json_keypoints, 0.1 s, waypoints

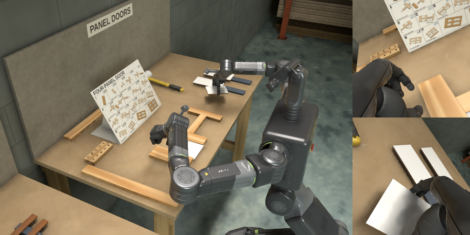R 496 -523 77, 0 -1 -100, 54 -84 1, 86, tips 14 -2 124, 23 99 126, 6 99 126, -10 43 56, -22 42 51. L 514 124 134, 1 -29 -96, -100 1 -1, 17, tips 15 -24 124, 15 -69 125, 6 -43 74, -10 -41 66, -22 -39 59. Base. Camera -62 1194 1100, 36 -74 -57, -90 -44 1
{"right": {"points": [495.2, -522.1, 196.8, 467.1, -477.9, 76.4, 524.2, -567.7, 77.2], "thumb": [14.3, -2.1, 124.5], "index": [23.3, 99.3, 125.7], "middle": [6.1, 99.4, 125.7], "ring": [-10.2, 43.0, 56.0], "little": [-21.8, 41.6, 50.7]}, "left": {"points": [512.8, 158.7, 248.8, 495.5, 124.5, 133.7, 532.2, 124.1, 134.1], "thumb": [14.6, -24.5, 124.2], "index": [15.2, -69.1, 124.9], "middle": [5.8, -43.0, 73.9], "ring": [-9.7, -40.6, 65.5], "little": [-21.7, -38.9, 59.2]}, "base": [0.0, 0.0, 0.000]}

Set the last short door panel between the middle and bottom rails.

{"right": {"points": [519.1, -447.4, 197.0, 489.1, -412.2, 77.1, 549.4, -481.4, 76.8], "thumb": [14.7, 12.3, 125.6], "index": [23.7, 91.6, 126.8], "middle": [5.9, 92.5, 126.1], "ring": [-10.6, 42.5, 55.7], "little": [-21.3, 41.2, 51.1]}, "left": {"points": [513.1, 159.0, 249.5, 496.0, 124.7, 134.4, 532.4, 124.2, 134.9], "thumb": [14.6, -25.2, 124.0], "index": [15.1, -68.9, 124.8], "middle": [5.7, -43.2, 74.2], "ring": [-9.7, -40.6, 65.6], "little": [-21.2, -38.9, 58.1]}, "base": [0.3, -0.2, 0.000]}
